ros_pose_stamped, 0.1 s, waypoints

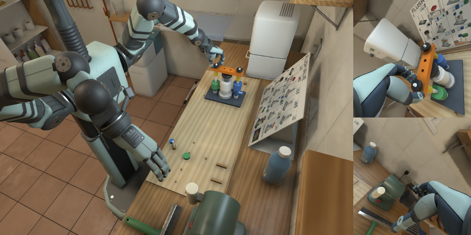R 538 -189 418, 0 0 -100, 100 0 0, 81, tips 13 -10 103, 18 89 104, 3 90 105, -11 90 102. L 361 485 209, 0 0 -100, -45 -89 0, 33, tips 13 -16 104, 20 -62 106, 5 -62 105, -8 -34 55. Base. Camera 786 -354 883, -44 50 -75, 81 57 -9
right_pose: {position: {x: 0.5379, y: -0.1887, z: 0.4175}, orientation: {x: -0.707, y: -0.707, z: 0.001, w: 0.001}}
right_gripper: {position: 0.0806}
right_thumb: {thumb_x: 0.0125, thumb_y: -0.0103, thumb_z: 0.1033}
right_index: {index_x: 0.0177, index_y: 0.0890, index_z: 0.1043}
right_middle: {middle_x: 0.0033, middle_y: 0.0896, middle_z: 0.1053}
right_ring: {ring_x: -0.0106, ring_y: 0.0899, ring_z: 0.1022}
left_pose: {position: {x: 0.3613, y: 0.4854, z: 0.2093}, orientation: {x: -0.973, y: 0.229, z: -0.001, w: 0.002}}
left_gripper: {position: 0.0333}
left_thumb: {thumb_x: 0.0128, thumb_y: -0.0161, thumb_z: 0.1042}
left_index: {index_x: 0.0197, index_y: -0.0622, index_z: 0.1056}
left_middle: {middle_x: 0.0050, middle_y: -0.0618, middle_z: 0.1053}
left_ring: {ring_x: -0.0082, ring_y: -0.0338, ring_z: 0.0554}
base: {forward: 0.0000, left: 0.0000, turn_left: 0.000}

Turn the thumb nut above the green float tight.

right_pose: {position: {x: 0.5372, y: -0.1882, z: 0.4178}, orientation: {x: -0.707, y: -0.707, z: 0.000, w: 0.000}}
left_pose: {position: {x: 0.3619, y: 0.4860, z: 0.2087}, orientation: {x: -0.972, y: 0.236, z: -0.001, w: 0.002}}
left_gripper: {position: 0.0260}
left_thumb: {thumb_x: 0.0128, thumb_y: -0.0209, thumb_z: 0.1042}
left_index: {index_x: 0.0197, index_y: -0.0566, index_z: 0.1056}
left_middle: {middle_x: 0.0050, middle_y: -0.0571, middle_z: 0.1053}
left_ring: {ring_x: -0.0082, ring_y: -0.0338, ring_z: 0.0555}
base: {forward: -0.0004, left: 0.0006, turn_left: 0.001}
